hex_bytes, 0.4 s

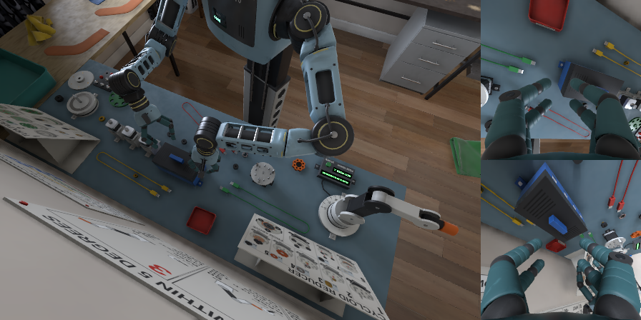R -285 695 391, 32 85 -42, 89 -11 45, 53, tips 19 -34 131, 19 35 131, -19 35 131, -19 -35 131. L -134 715 294, -22 98 -2, -97 -21 12, 27, tips 19 21 131, 19 -22 131, -19 -22 131, -19 22 131. Base. Camera 1684, 0 92 40, 100 0 0

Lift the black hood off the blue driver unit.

79A7FB98C91EAAA30985F8008008008008008008008008008008008009256EF7F684C9F6B53C2D800800800800800800800800800800800800800800800
